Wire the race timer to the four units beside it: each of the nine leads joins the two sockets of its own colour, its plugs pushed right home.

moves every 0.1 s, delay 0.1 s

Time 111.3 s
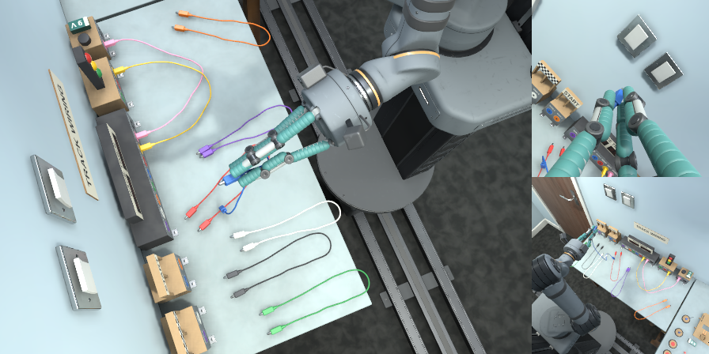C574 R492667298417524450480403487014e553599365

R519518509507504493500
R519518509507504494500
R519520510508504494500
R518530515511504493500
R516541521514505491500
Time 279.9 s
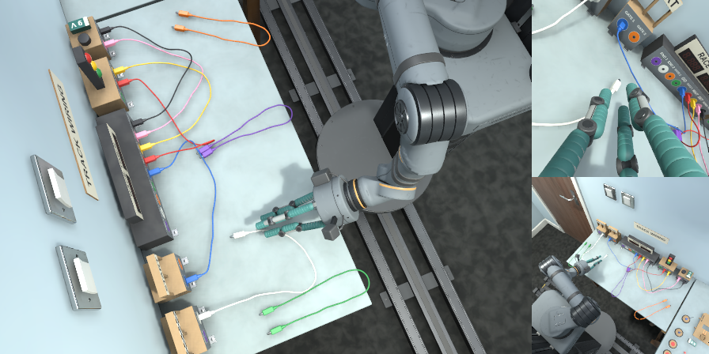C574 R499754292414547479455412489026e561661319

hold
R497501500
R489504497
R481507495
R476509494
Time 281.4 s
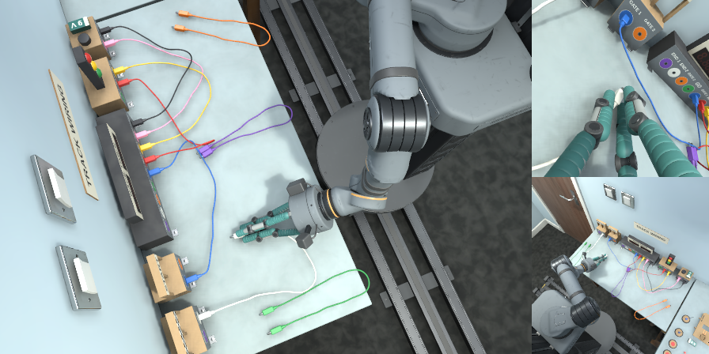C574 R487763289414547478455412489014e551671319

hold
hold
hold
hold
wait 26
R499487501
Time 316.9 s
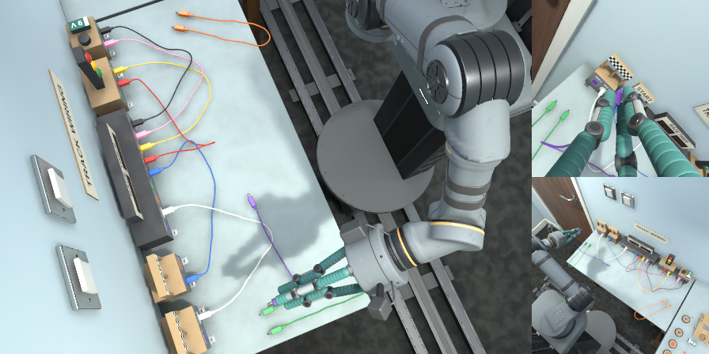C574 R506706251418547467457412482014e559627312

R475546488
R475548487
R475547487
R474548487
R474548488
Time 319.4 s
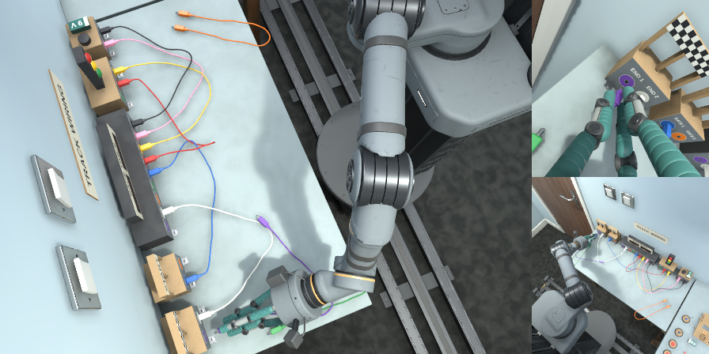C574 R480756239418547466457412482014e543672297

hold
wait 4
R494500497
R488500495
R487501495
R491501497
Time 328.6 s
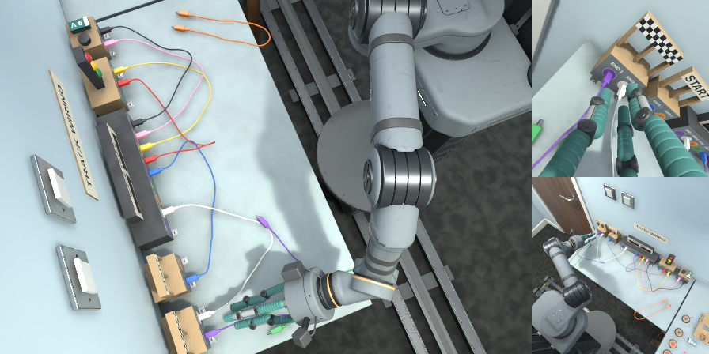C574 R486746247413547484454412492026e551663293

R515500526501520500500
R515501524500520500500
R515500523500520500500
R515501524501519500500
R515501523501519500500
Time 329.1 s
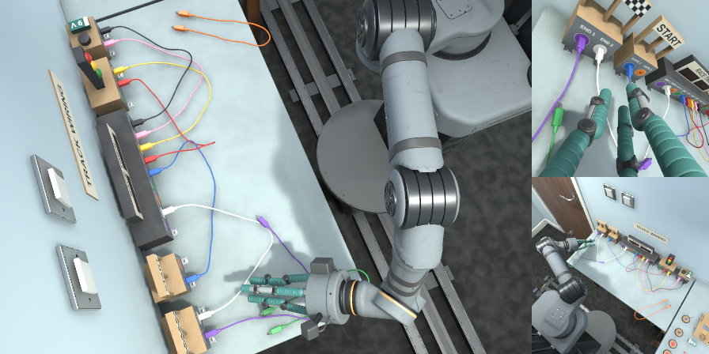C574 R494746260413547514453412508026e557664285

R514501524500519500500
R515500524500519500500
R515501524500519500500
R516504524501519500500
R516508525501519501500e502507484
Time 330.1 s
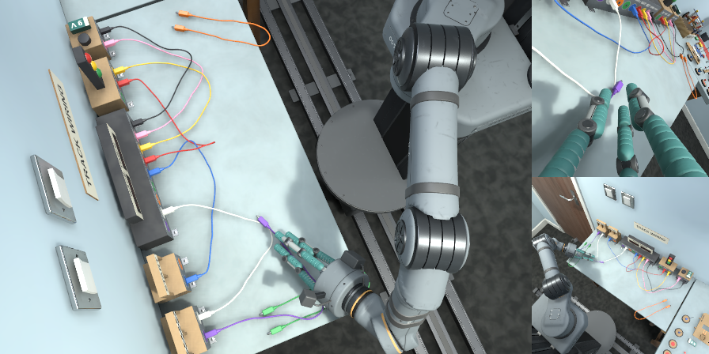C574 R510754285437546562467411533026e560671272

hold
hold
hold
hold
hold
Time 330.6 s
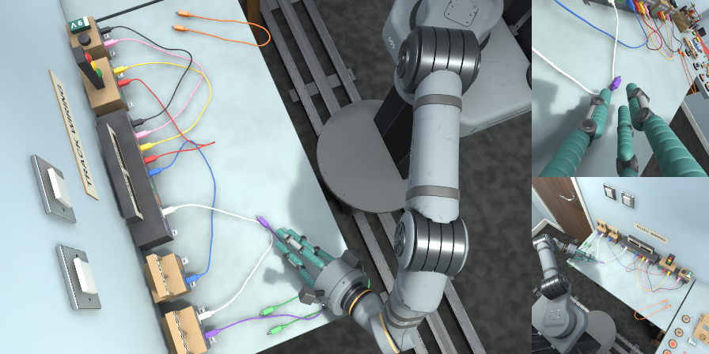C574 R510755285437547562467412533026e560671272

R499500499
hold
hold
hold
R493502506
R486504513e490496501
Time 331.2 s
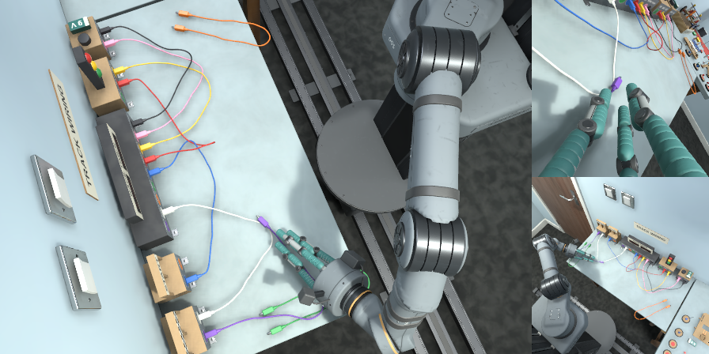C574 R509755285437547562467412533026e559671272

R481507518
R482509518500499500500
R485512515
R490513508
R495512504
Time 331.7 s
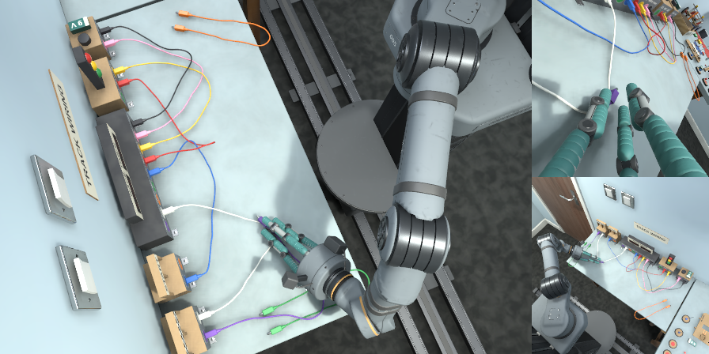C574 R501759293437546562467411533026e553673274

R498509502500499499474
R500505501
R500503501499500500500
R500501500
hold
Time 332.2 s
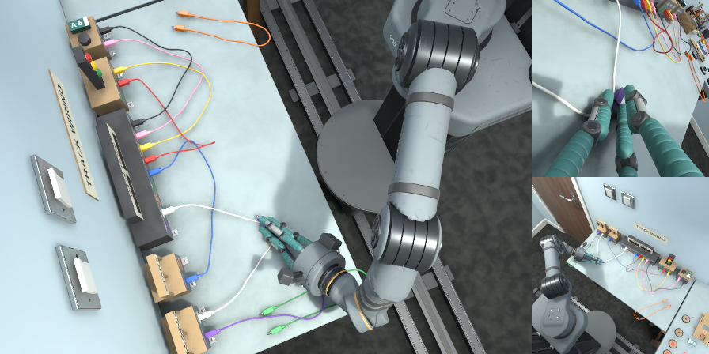C574 R500763294437547562466412533015e552675274

hold
hold
hold
hold
hold
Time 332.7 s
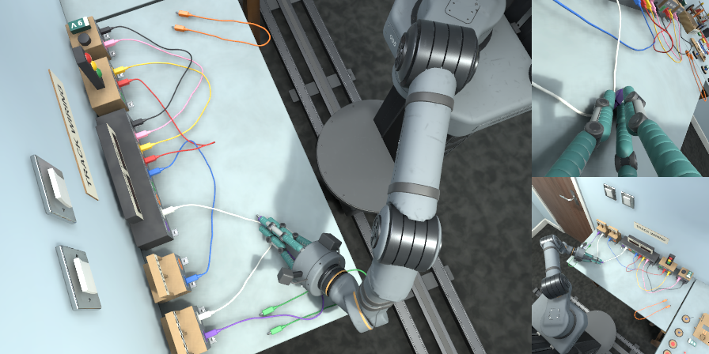C574 R500763294437547562466412533014e552675274

hold
hold
R500500501
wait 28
R500489500
R500477500
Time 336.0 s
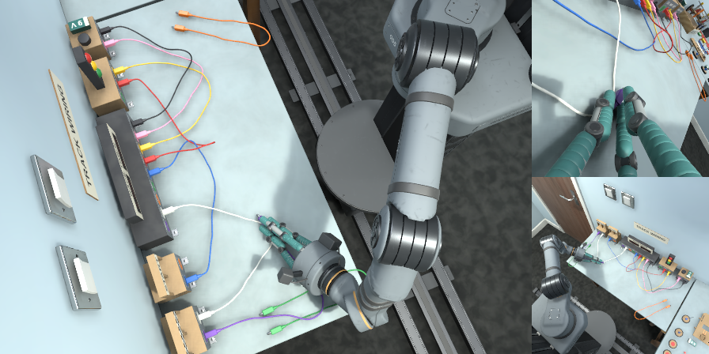C574 R500762295437547562466412533014e552673274

R501470500
R501471501
R500482501
hold
hold
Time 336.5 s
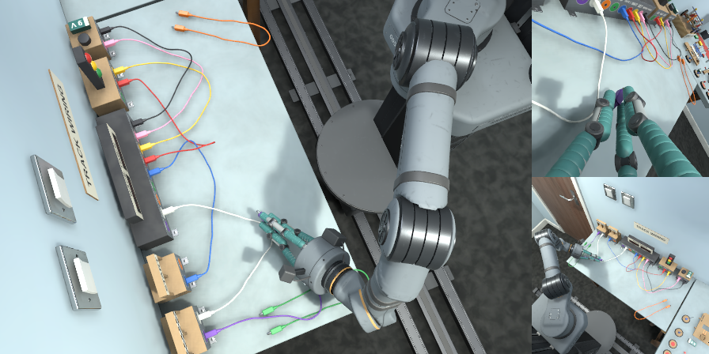C574 R500750295437547561466412533014e552662274

hold
hold
hold
hold
hold
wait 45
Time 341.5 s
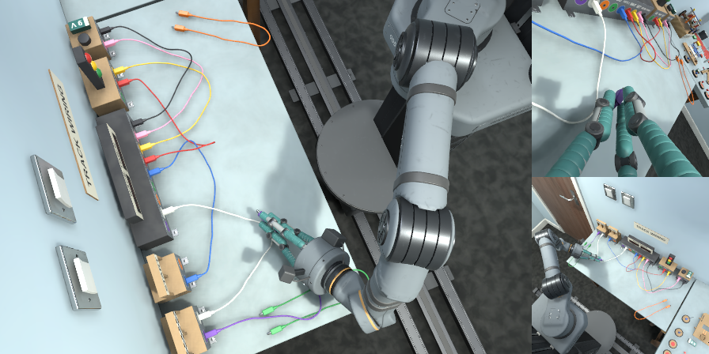C574 R500750294437547562466412533014e552662274

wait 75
R504488496500498500500
R509476491500496499500
R515465487499493499500
R518459486499491499500
R518456484499490498500
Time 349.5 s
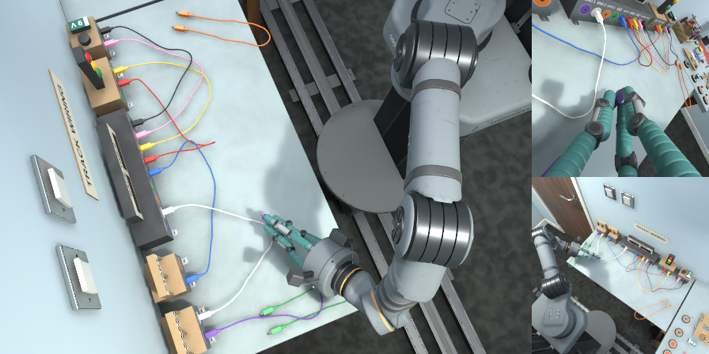C574 R504739290432549555462413531014e559647275

R517455483500489498500
R517455483500488498500
R518456482499488499500
R517456481499488498500
R517456479500487498500
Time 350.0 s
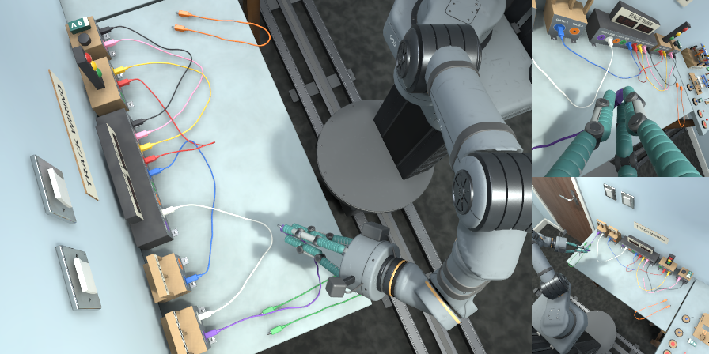C574 R514715281424554537452416524014e570623285

R516457479500488498500
R516457478500488498500e510474527
R516457478500488498500
R515458478500489498500
R515459478500491499500
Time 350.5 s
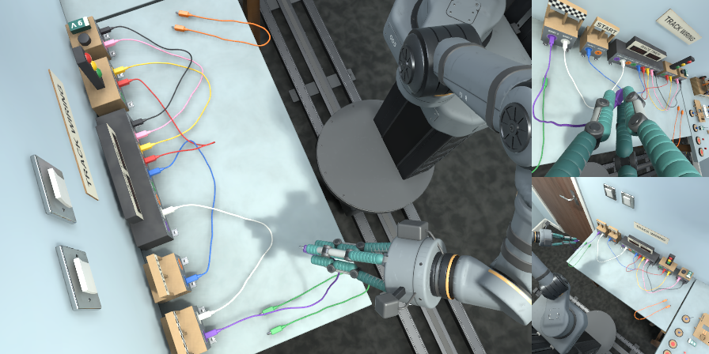C574 R522692269421558519444418513014e576608300

R512464482500493499500
R494480503
R475497525
R463505538
R462506541
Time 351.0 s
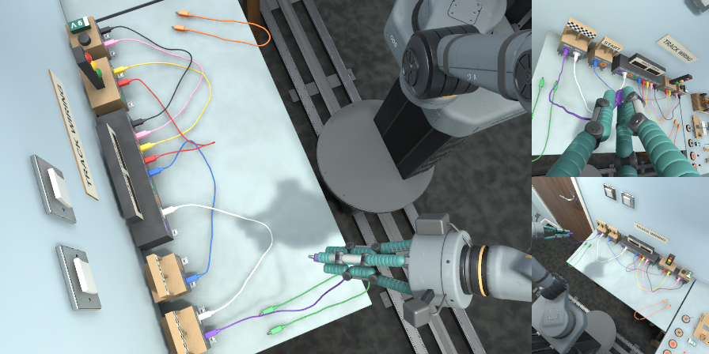C574 R520681271420559512442419508014e571601311

R463509539
R463513537500500500500
R462519533500499500500
R462525529500497500500
R464532524500493501500
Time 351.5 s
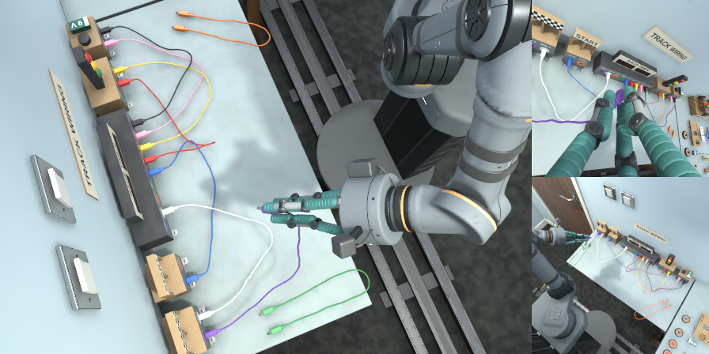C574 R499688290420558511442419508014e558599320

R466537518500490501500e471515498
R469542512500488501500e469524497
R471545509500487501500e471531498
R473547506499487501500e473538497
R475547503499486501500
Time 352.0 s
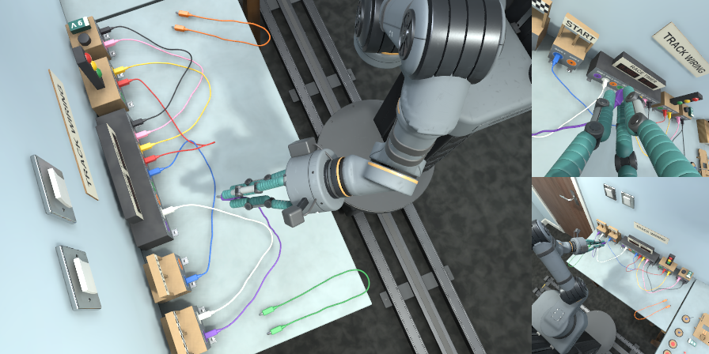C574 R482710298417556496444417496014e543614317

R475547501500485501500
R473547501499486501500
R473547502499487500500
R474547500499487500500
R474547497499488501500
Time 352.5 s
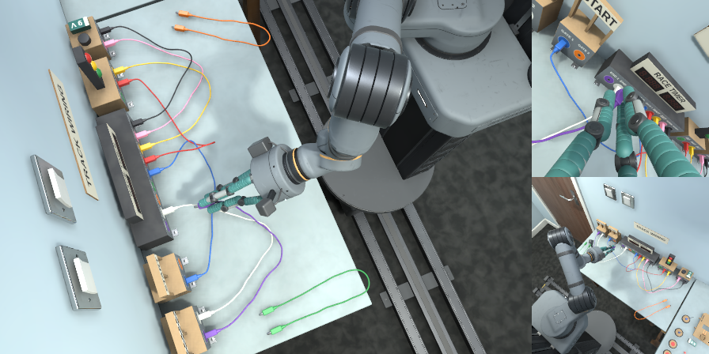C574 R468736300420554476448416483014e525639317

R474545495499490501500
R477538494
R482529493
R490515494
hold
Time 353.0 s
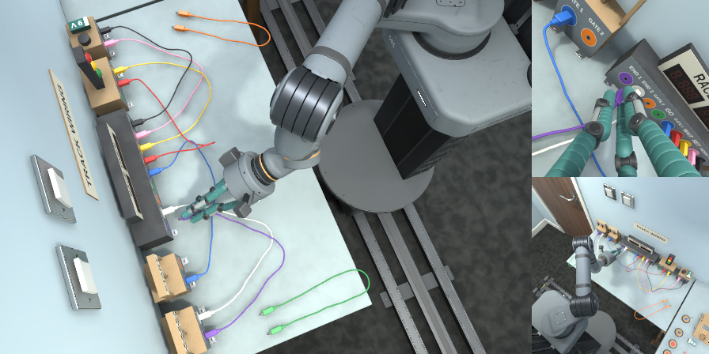C574 R457756298422553467451416479014e513658320

hold
hold
hold
hold
hold
R500500499
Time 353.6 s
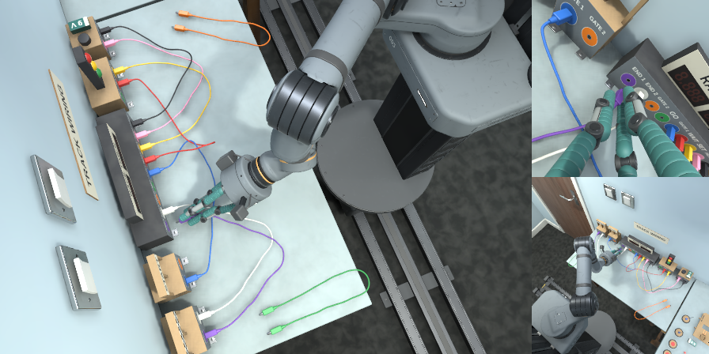C574 R457756297422553466451415479014e513657320

hold
hold
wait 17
R494500498
R489501495
R488501495
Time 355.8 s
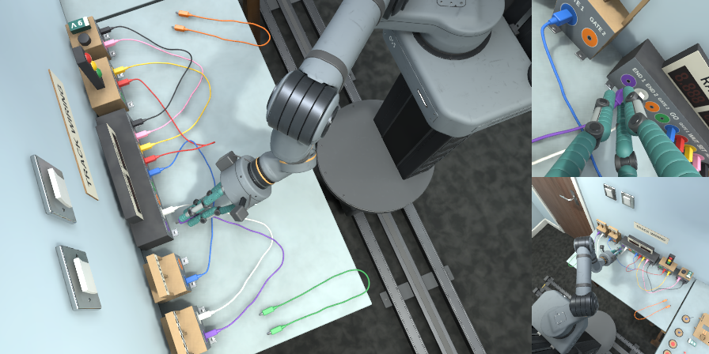C574 R455756297422553466451415479014e511658320

R491500497
R493499497
R494500498
hold
hold
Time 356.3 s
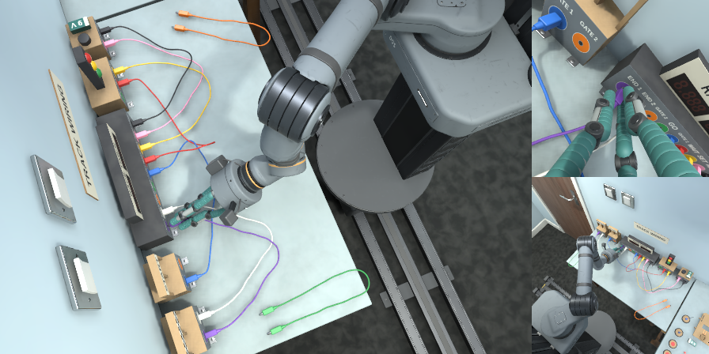C574 R451756295422554467451416478014e509657321

R497500499
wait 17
R496500498
R495499498
R494498498
R493498497
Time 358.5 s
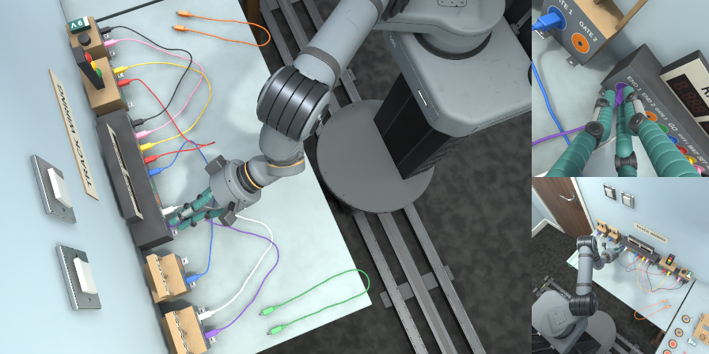C574 R451756295423554467450416478014e509657321

R493498497
R493499497
R493500497
hold
hold
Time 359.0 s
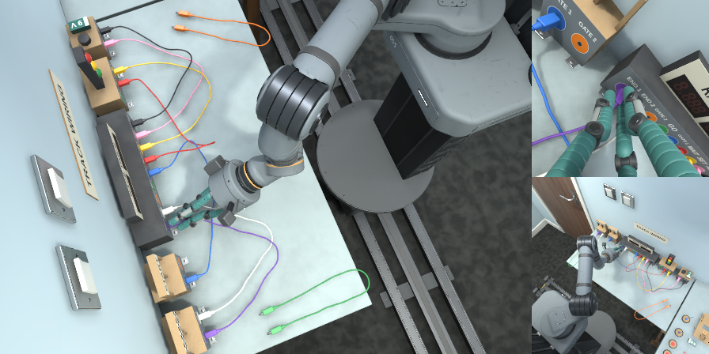C574 R451756295423554467450416478014e509657321

R493499498
R495499498
R497500499
R498500499
hold
hold
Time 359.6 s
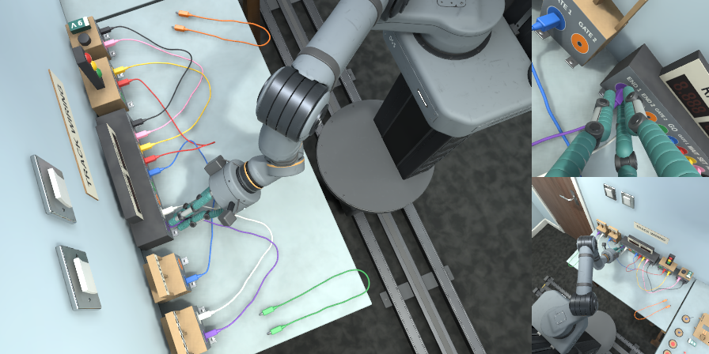C574 R451756295423554467451416478014e509657321

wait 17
R491499497
R486497495
R483496494499500501500
R483496494
hold
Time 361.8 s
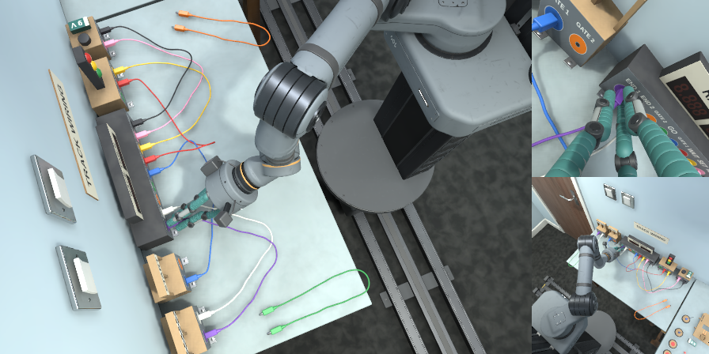C574 R450756295424556467449417477014e507656322

R485496494
R491498496
R497499498
R498499499
hold
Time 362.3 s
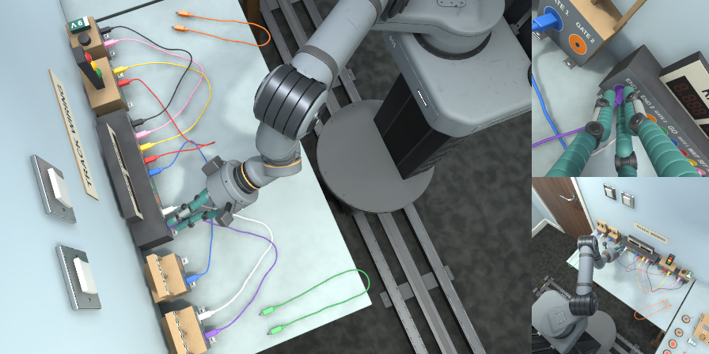C574 R450756295423554466451416478014e508657321

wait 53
R500500500500500500500
hold
hold
hold
R500500500500500500510
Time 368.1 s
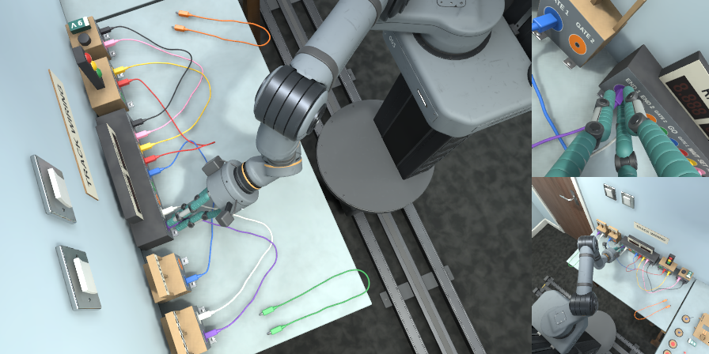C574 R450756295423554467451416478014e508657321

R500500500500500500507
hold
hold
R502498501
R512490504500500501500
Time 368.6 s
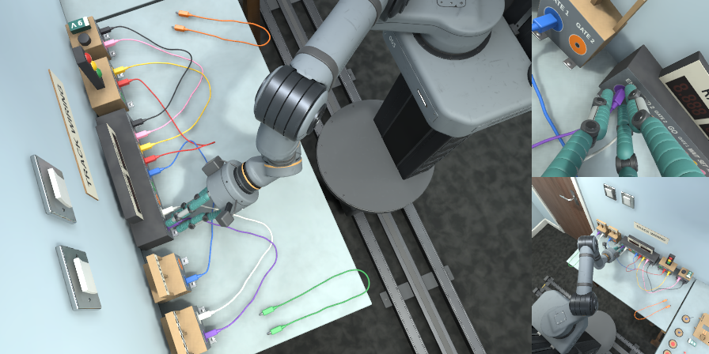C574 R450756295423554466451416478021e509657321

R523481505499500501505
R533476498
R540477488500500501500
R544486476500500502500
R546495469
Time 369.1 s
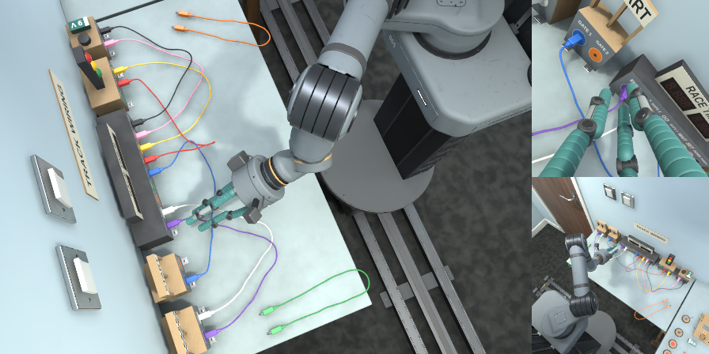C574 R468746291422552465452415479026e525648314

R547500467500500502500
R548501467499500502500
R548501467
R547500467499501501500
R547500467500500501500
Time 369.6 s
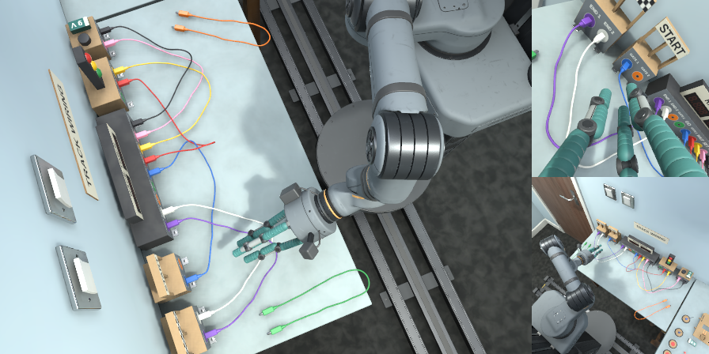C574 R493746274421550465454413480026e552650300

R547501468500500502500
R546506469
R543512470499500501500
R536519474
R527522481
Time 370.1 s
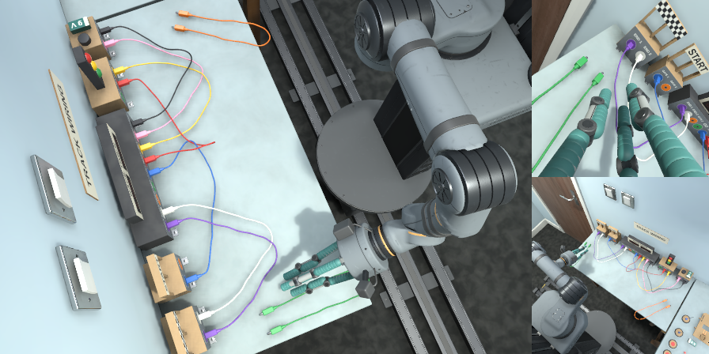C574 R516751257419547465457412481026e574657291

R514515490
R505505497500499500500
hold
hold
hold
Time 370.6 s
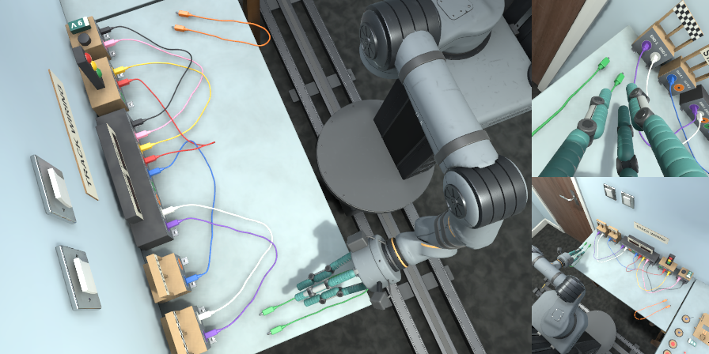C574 R520755255419547465457412481026e577661289

R498500499
R492501496
R484503493
R478505490
R475506489
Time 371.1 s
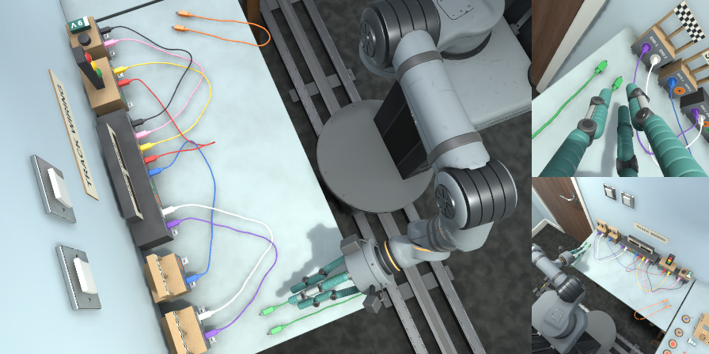C574 R514756252419547465457412481026e572662288

R476508489
R479509490
R485511493
R490512496
R496510498
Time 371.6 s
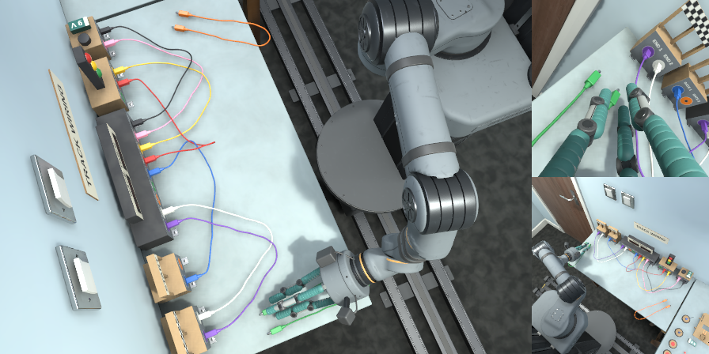C574 R504761248419547465457412481026e563668287

R499507498499500500474
R500504499
R500503500
hold
hold
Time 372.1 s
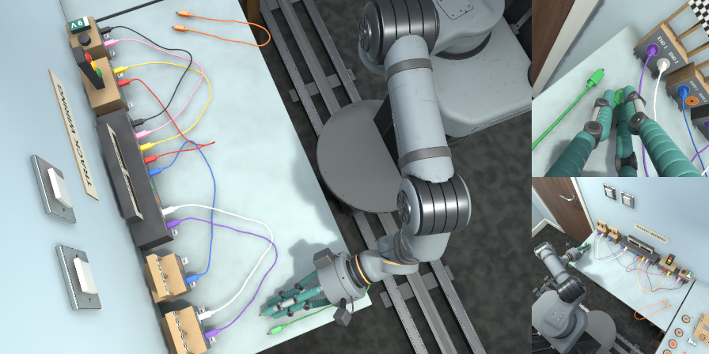C574 R504763248419546464457411482015e562671287

hold
hold
hold
hold
hold
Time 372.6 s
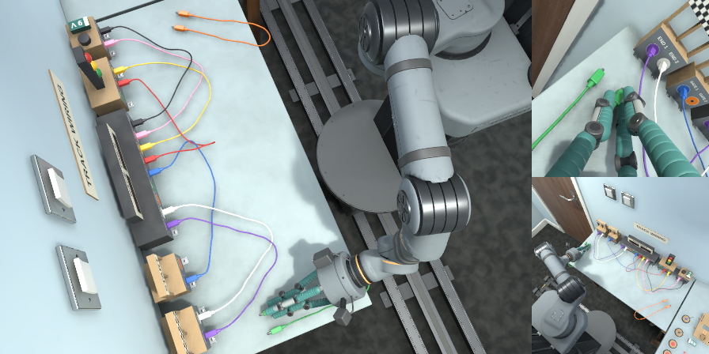C574 R504763248419546464457411482014e562671287

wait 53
R502486502
R504470504
R502456510
R497452518
R489454527
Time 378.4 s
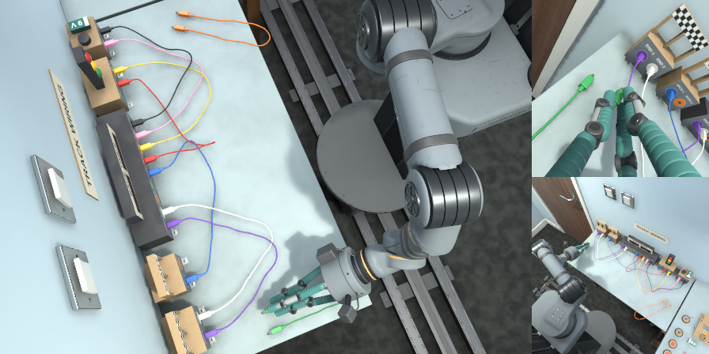C574 R505750251420547464457412481014e562654291

R482460535501502501500
R476466540
R473472542500502501500
R471478545
R470482546e474482525
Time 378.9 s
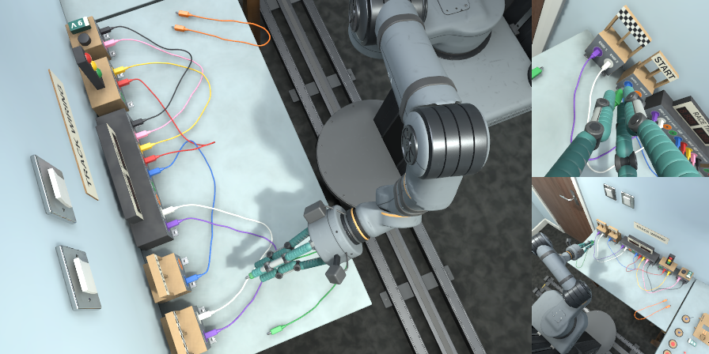C574 R494731270419547465456412482014e552636305

R469487547500501501500e473487523
R469492547
R469496547
R468497547500501500500
R468498547e467498536
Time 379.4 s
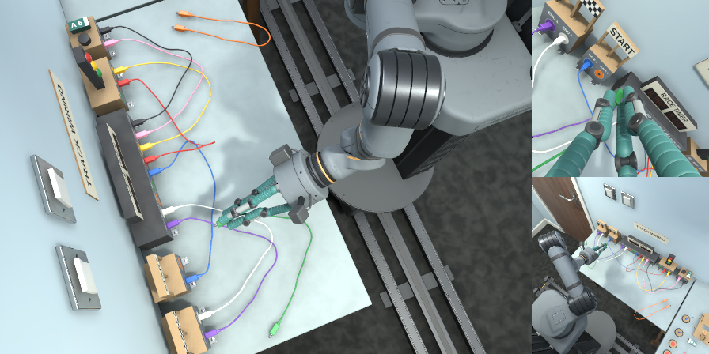C574 R478726296419547466457412482014e536632319

R469502546e466502538
R470513540
R470526532
R470534525
R471537521
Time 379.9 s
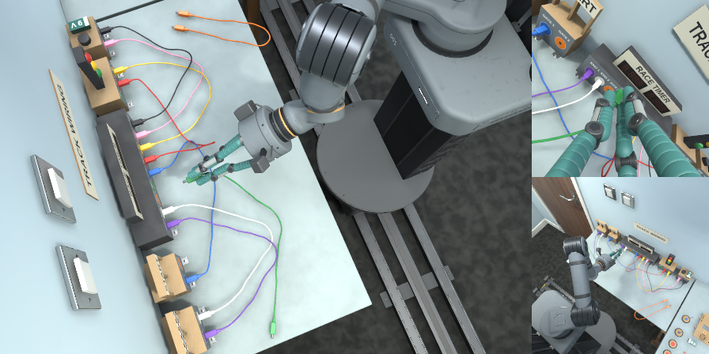C574 R461733317418547467457412482014e516642335

R474540513
R476542505500500500500
R481538499
R486529496
R493516497
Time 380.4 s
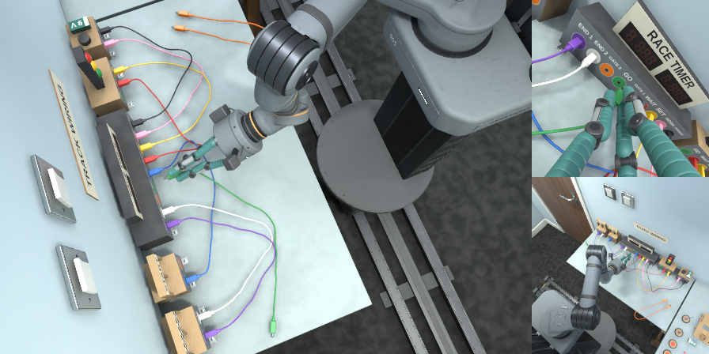C574 R449754321418546467457411483014e504662340

hold
R501500499
hold
hold
hold
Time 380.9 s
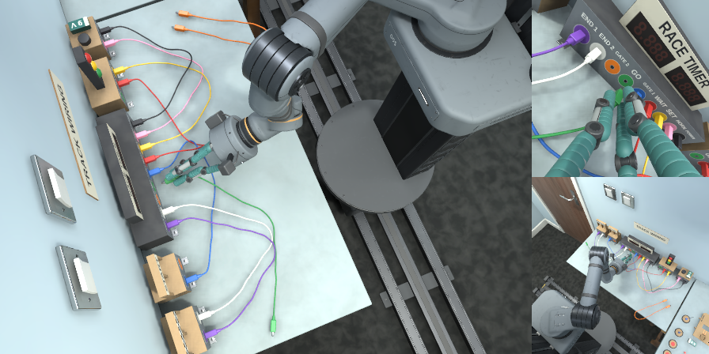C574 R448756321418547467457412483014e504662340

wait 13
R499500500
R494501497
R489502495
R488501495
R491500496
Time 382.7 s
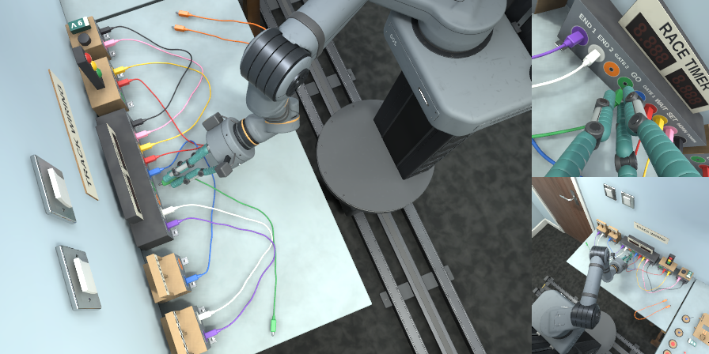C574 R445757319418547467457412483014e502663340

R493499497
R492499497
R488498495
R484497493
R483497493
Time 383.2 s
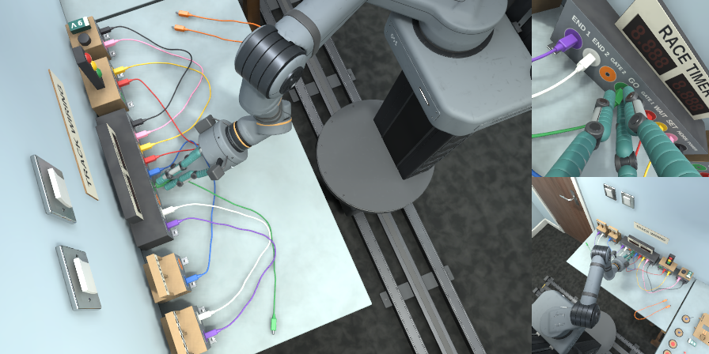C574 R442756318419548467455413482014e500661341

R483497493
R485497494
R486498494
R491499496
R497500498
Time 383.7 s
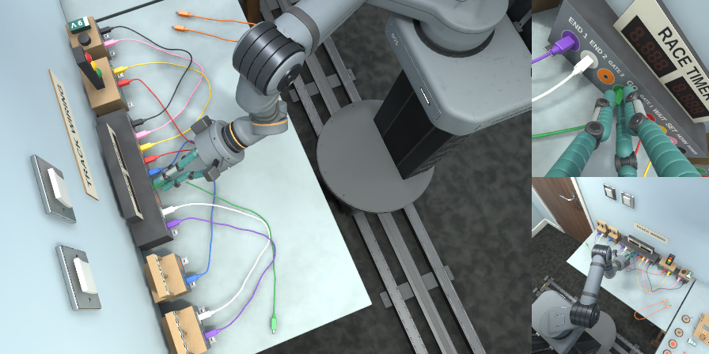C574 R441756318419549467454413481014e500661341

R498500499
hold
hold
hold
R498500499
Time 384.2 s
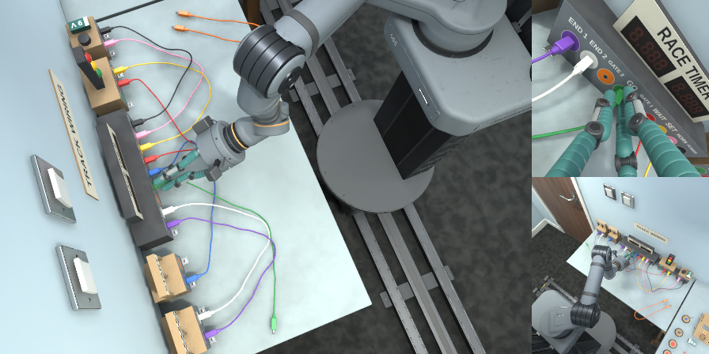C574 R441756318418547467456412482014e500662341

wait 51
R500500500500500500500
hold
hold
hold
hold
R500500500500500500510
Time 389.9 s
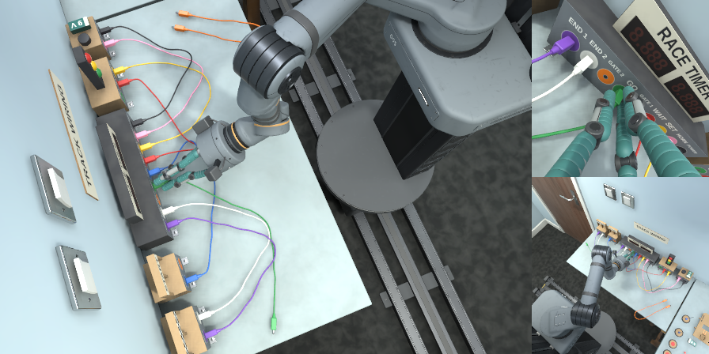C574 R441756318418547467456412482014e500662341

R500500500500500500507
hold
hold
R505495502
R516486506
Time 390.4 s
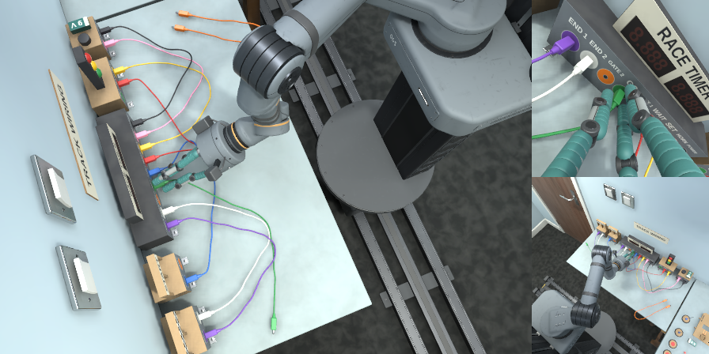C574 R441756318418547467456412482021e501661341

R527478501500497500505
R533476489500490501500
R534482476500485501500
R534491466500482500500
R533498461500481500500
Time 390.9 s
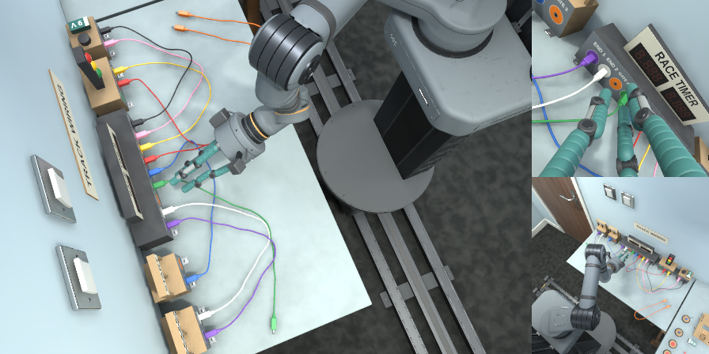C574 R457746312424547454460412476026e508652339

R531500461500480500500
R529500464500480500500
R528500467500481500500
R527500467500481500500
R527500467500480499500
